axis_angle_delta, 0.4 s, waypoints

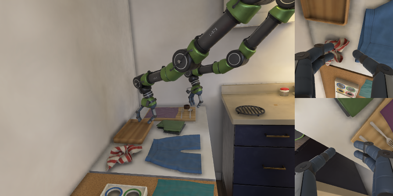R 620 -226 159, 13 -5 -99, 96 -26 14, 38, tips 0 -26 144, 12 28 146, -12 28 146. L 683 225 180, 20 22 -95, -83 -48 -29, 38, tips 0 27 144, 12 -28 146, -12 -28 146. Base. Camera -167 997 644, 70 -66 -27, -71 -70 -9

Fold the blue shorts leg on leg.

right position: -1.3 5.2 -1.5; rotation: 0.09 -0.26 -0.96 13.9; gripper: 4.4; thumb: 0.0 -0.5 0.1; index: 0.0 0.2 0.1; middle: 0.0 0.2 0.1
left position: 0.6 -0.3 -1.8; rotation: 0.02 -0.31 0.95 29.3; gripper: 4.4; thumb: 0.0 0.5 0.2; index: 0.0 -0.2 0.1; middle: 0.0 -0.2 0.1
base: 0.0 0.0 0.0
